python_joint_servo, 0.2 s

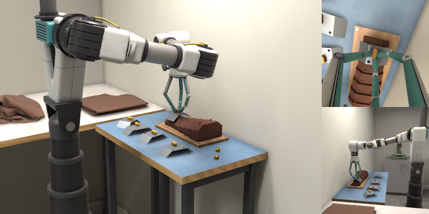R joints 76 10 -85 95 76 -94 98, 535 102 928, 0 0 -100, 97 -25 0, 8, tips 0 -14 199, 7 5 198, -8 5 197. Torso joints 411. Camera -468 -1450 1486, 49 83 -28, 86 -51 -1
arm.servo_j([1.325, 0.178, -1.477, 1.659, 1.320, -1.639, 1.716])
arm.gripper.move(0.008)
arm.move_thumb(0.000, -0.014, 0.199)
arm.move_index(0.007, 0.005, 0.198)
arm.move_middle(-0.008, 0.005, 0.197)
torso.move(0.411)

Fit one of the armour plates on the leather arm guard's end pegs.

arm.servo_j([1.310, 0.192, -1.478, 1.664, 1.308, -1.615, 1.699])
arm.gripper.move(0.000)
arm.move_thumb(0.000, -0.001, 0.194)
arm.move_index(-0.002, -0.007, 0.193)
arm.move_middle(0.001, -0.004, 0.193)
